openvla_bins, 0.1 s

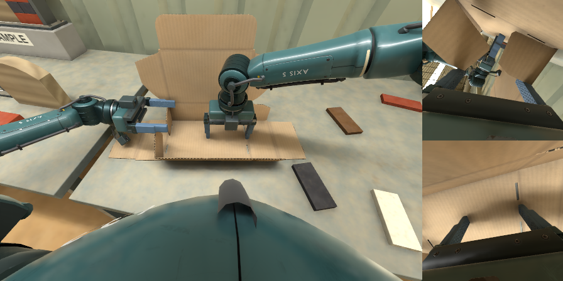R 51 -19 520, 0 56 83, 100 1 -1, 109. L -119 -70 462, 100 4 4, -1 -66 75, 109. Base. Head 6 51. Camera 1257, 0 -63 -78

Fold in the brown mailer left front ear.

128 128 128 128 128 128 254 128 132 125 127 128 127 254 128 128 128 128 128
